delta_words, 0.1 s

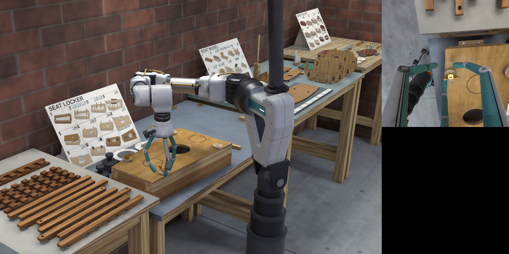R -95 843 1658, 0 100 0, -34 0 94, 47, tips 0 -29 200, 25 15 199, -29 14 200. Base. Camera 971, 0 37 93, 100 -1 0

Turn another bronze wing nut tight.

R left 3 down 1 near 2 tipnear 1 cw 7 close 4t500500500i500499500m506497499 B500500500
